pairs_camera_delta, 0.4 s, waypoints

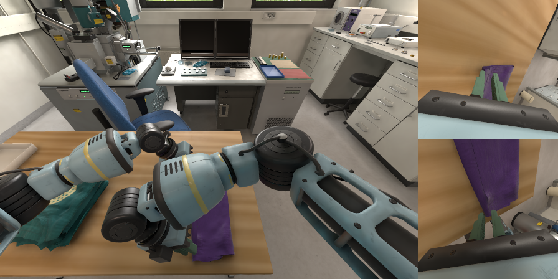R -54 286 388, 48 71 52, 88 -36 -32, 16. L -64 105 571, 51 53 67, 85 -40 -34, 16. Base. Head 0 45. Camera 516, 0 -71 -70

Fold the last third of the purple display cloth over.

R: position x=-2 y=-14 z=-9 rotation rx=+0.4 ry=-3.6 rz=+4.3 grip=+6 | L: position x=-26 y=-5 z=-21 rotation rx=-0.5 ry=-3.9 rz=-2.6 grip=+5 | base forward=+0 left=+0 turn_left=+0.0 | head pan=+0.0 tilt=-0.3
